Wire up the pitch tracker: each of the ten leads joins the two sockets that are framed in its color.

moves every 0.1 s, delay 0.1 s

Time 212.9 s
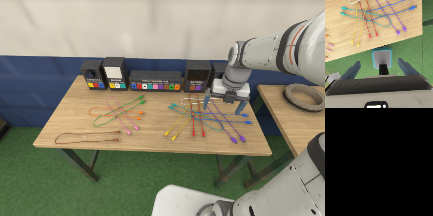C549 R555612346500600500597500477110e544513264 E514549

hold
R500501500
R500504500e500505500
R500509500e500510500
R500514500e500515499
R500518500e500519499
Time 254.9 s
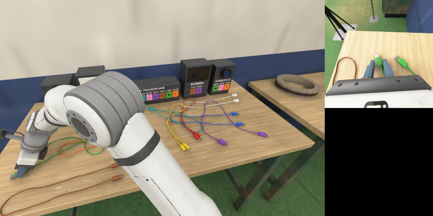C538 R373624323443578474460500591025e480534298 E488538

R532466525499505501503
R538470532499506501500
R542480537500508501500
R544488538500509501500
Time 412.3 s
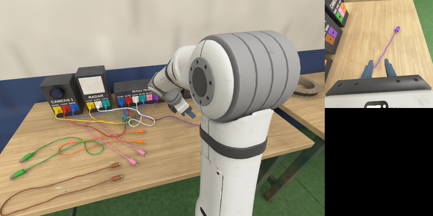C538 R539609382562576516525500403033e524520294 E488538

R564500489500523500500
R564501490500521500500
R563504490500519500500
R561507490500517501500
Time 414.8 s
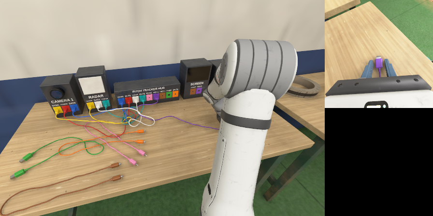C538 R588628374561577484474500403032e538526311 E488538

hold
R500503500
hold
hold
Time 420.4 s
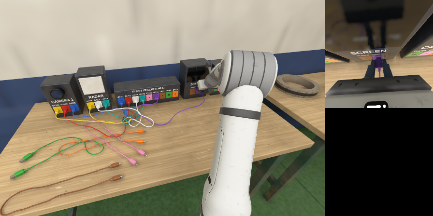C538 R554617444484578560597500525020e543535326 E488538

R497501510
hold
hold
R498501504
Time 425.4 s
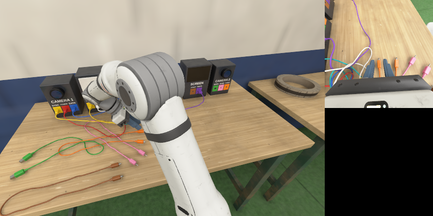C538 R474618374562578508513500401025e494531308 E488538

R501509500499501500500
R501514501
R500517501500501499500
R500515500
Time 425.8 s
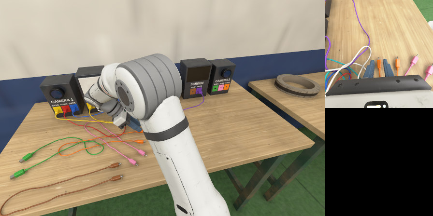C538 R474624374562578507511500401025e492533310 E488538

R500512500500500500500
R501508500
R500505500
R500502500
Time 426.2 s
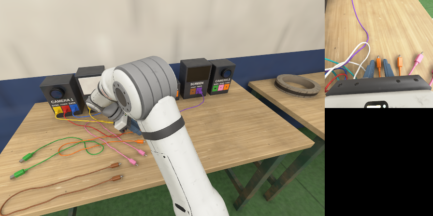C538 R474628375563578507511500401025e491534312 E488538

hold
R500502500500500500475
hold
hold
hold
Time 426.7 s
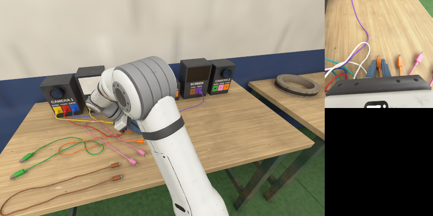C538 R474628375563578507511500401012e491534312 E488538

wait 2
R500501500
R500497500
R500492500
R500482500
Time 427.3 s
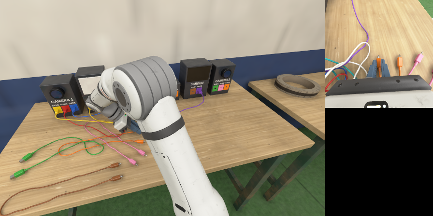C538 R474626374563578507511500401012e491534311 E488538

R500475500
R500476500
R500482500
R500489500
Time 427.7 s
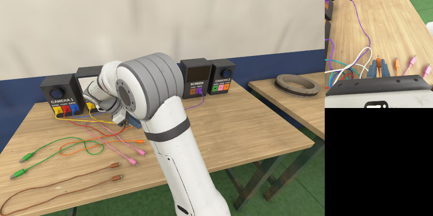C538 R474617374562578507511500401012e494531308 E488538

hold
hold
hold
R510499503
R522498507
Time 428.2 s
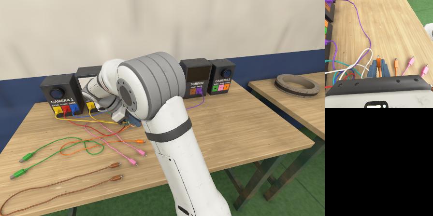C538 R475616375563578507511500401012e495531308 E488538

R538496511
R550494515
R558493517500499500500
R559489519500497500500
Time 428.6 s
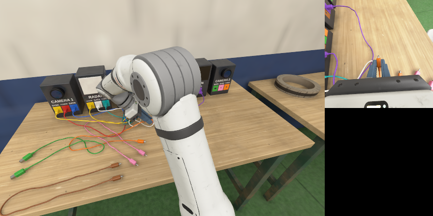C538 R492614380562578507511500401012e504527307 E488538

R553478520500490500500
R544465521500483500500
R529452520500477500500
R515443519501473499500
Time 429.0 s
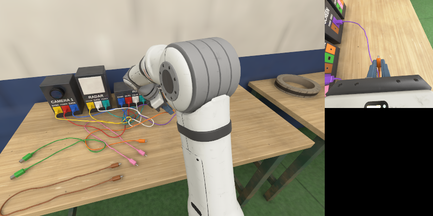C538 R514603388560578517529499404012e516522299 E488538

R506440518501470499500
R503441518501469500500
R504446524500469500500
R504455531500469500500
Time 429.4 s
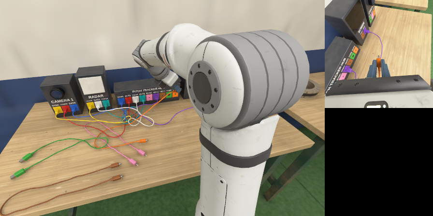C538 R517578396547578542567500426012e523518286 E488538

R505480541501468500500
R507506545501468500500
R506532539501468499500
R504548529501469500500
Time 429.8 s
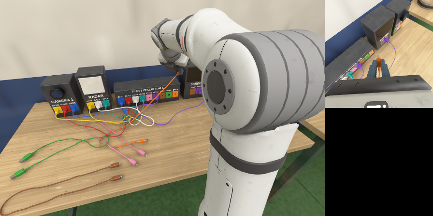C538 R519575415519578560595500469012e525518289 E488538

R503556521500471500500
R503557517500474500500
R503557515500477500500
R503553514500480499500
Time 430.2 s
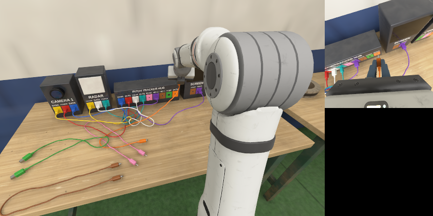C538 R520596423497578563600500504012e528521300 E488538

R502546514500485499500
R499537512500491500500
R498525509500496500500
R498515507500498500500
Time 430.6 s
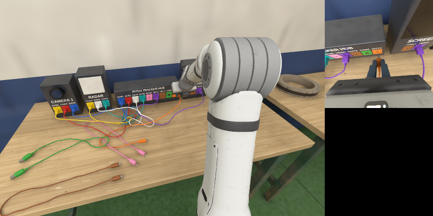C538 R520614428486578561597500523012e529526311 E488538

R498507505
hold
hold
hold
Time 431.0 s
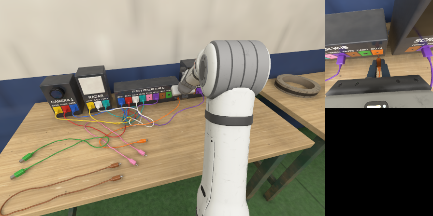C538 R520617430485578561597500524012e529527313 E488538

hold
R499499501
R497498503499499500500
R497499505
R498500505
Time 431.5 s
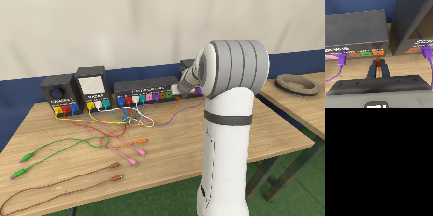C538 R519617431484578560597500525012e529527314 E488538

R499500504
R499499504
R498499505
R498500506
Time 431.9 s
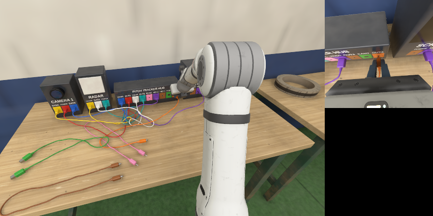C538 R518617433484579560597500525012e529528316 E488538

R498500507501500500500
R497500508
R497500509502500501500
R497501511
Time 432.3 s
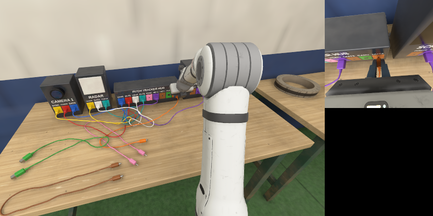C538 R518617435485579560597500525012e528528318 E488538

hold
R498500507502500500500
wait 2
R498500505
R499500503501500500500
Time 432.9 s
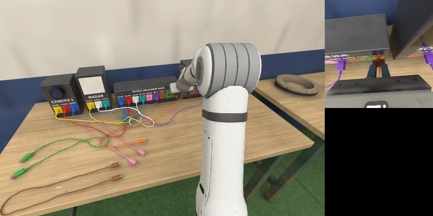C538 R518617435484578560597500525012e528529318 E488538

R499500501
R500500499
hold
R500499499500500500500
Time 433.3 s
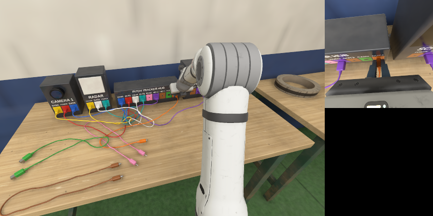C538 R518617435484578561597500525012e529528317 E488538

hold
hold
R500499499500500500510
hold
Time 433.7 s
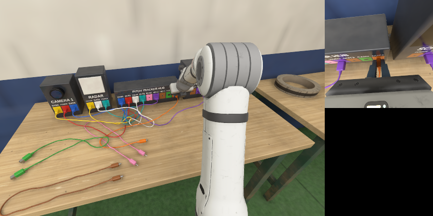C538 R518617435485578561597500525013e529528317 E488538

hold
hold
R500499499
R501492496
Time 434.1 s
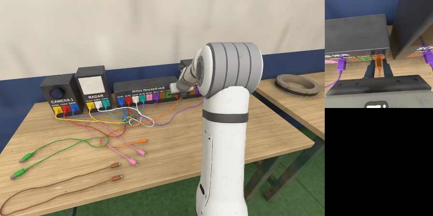C538 R518617434485578560597500525022e529528316 E488538

R501482491
R499467486500504500500
R495455482500509500503
R492448481501512500500
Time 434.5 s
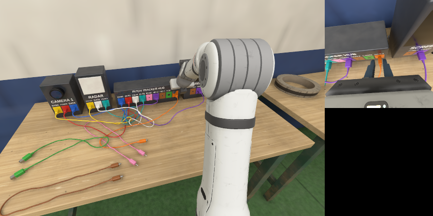C538 R517601428490578562599500516022e528524307 E488538

R490446481501515501500
R488447479501518501500
R485449475501520500500
R481457468501522500500
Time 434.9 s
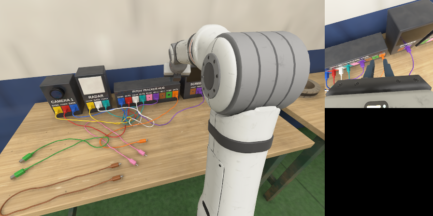C538 R513581419504577564600500493025e525519292 E488538

R476467461501523500500
R473480455501523499500
R471491451501524499500
R470498450501525499500
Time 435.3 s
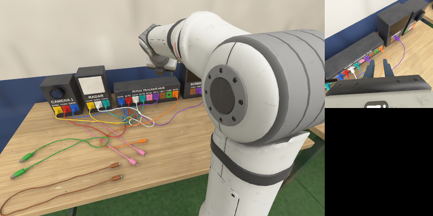C538 R502571401527575560592500460025e523517281 E488538

R470502449501526499500
R471508449501525499500
R472516450501525499500
R475530456500525499500
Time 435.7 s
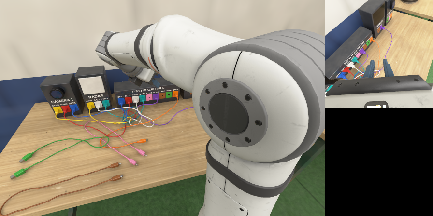C538 R489573379548573549571500429025e520517280 E488538

R478542463500524499500
R483551472500522499500
R488556477499520499500
R490557482499518500500
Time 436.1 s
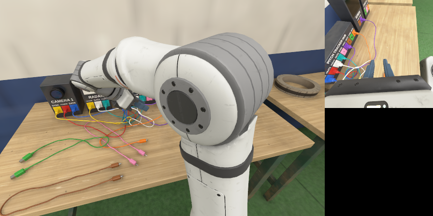C538 R481596365564571529541500409025e509520288 E488538

R491554484500516500500
R493546487500512500500
R496538490500509500500
R498526494
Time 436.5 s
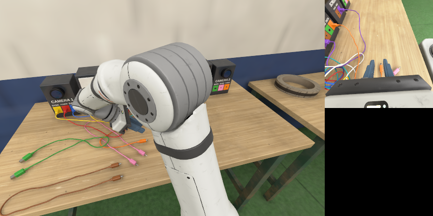C538 R479613361568571519527501404025e498525296 E488538

R499517498499501500500
R500508499
hold
hold
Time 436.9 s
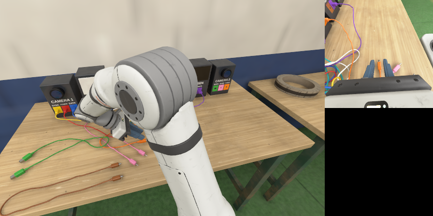C538 R478618360568571518526500403025e496526298 E488538

hold
hold
R500504500
R501510500
R501515501500499500500
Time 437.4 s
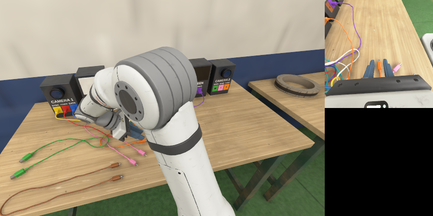C538 R478621360568571518526500403025e496527299 E488538

R501517500501498500500
R501515500
R501512500
R500509500
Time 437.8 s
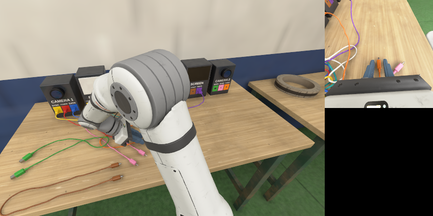C538 R479627360568571520527501404025e494528300 E488538

R500506500
hold
R500502500499500500475
hold
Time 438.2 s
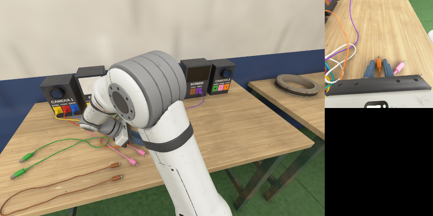C538 R479628360568571520527500404025e493528301 E488538

hold
hold
hold
hold
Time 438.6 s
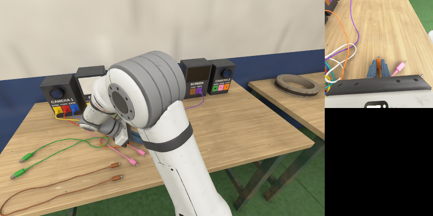C538 R478627361568570520528500404012e493529301 E488538

R501501498
R501497498
R501492499
R500482500
R500476500
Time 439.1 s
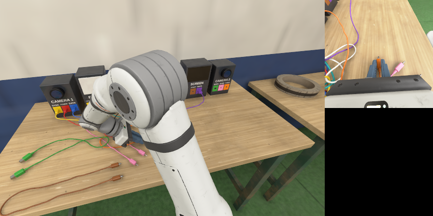C538 R479625360568571519527500404012e495527300 E488538

R500476500
R500481501
R500489501
R500496500
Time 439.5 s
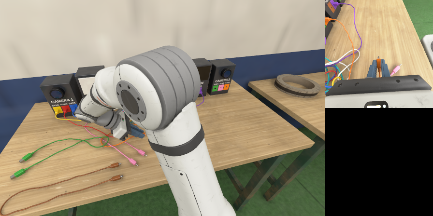C538 R479616360568571519527500404012e498525297 E488538

hold
hold
R503495502501499500500
R507489505501498500500
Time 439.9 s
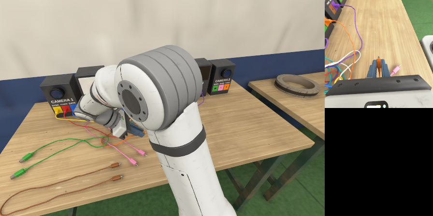C538 R479615360568571520528500404012e498525296 E488538

R512481508500496500500
R515475511500495500500
R518473513500493500500
R521474515500493500500
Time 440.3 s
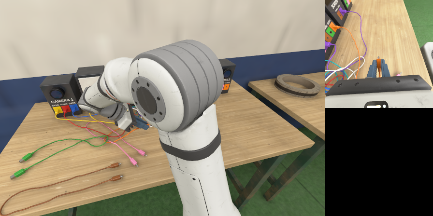C538 R485606365566571525535500406012e505522293 E488538

R523477516500492500500
R525481518500492500500
R527485519501491499500
R528489520501491499500
